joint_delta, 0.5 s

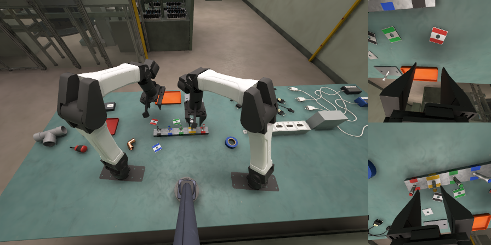R joints 45 29 77 75 89 38, 294 -25 884, -2 -1 -100, -11 99 0, 49. L joints 17 8 102 52 91 9, 389 198 893, 31 -7 -95, 14 99 -3, 60. Camera -88 5 1435, 58 4 -81, 6 -100 0

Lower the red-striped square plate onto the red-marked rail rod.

R374308672508502388499 L500465645387507448500
